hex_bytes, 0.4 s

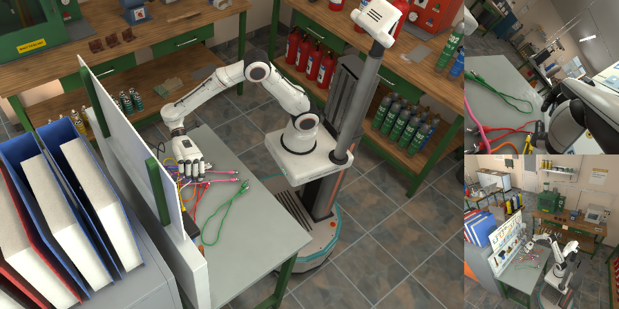R -144 1279 922, -1 88 -47, 56 -39 -73, 11, tips 25 44 155, 25 90 157, 9 62 105, -14 57 94, -30 56 84. Base. Camera 1409, 1 77 64, 100 -1 0

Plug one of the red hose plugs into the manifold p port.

87081D8779379B5527EBF800800800800800800800800800800800800800800800800800800
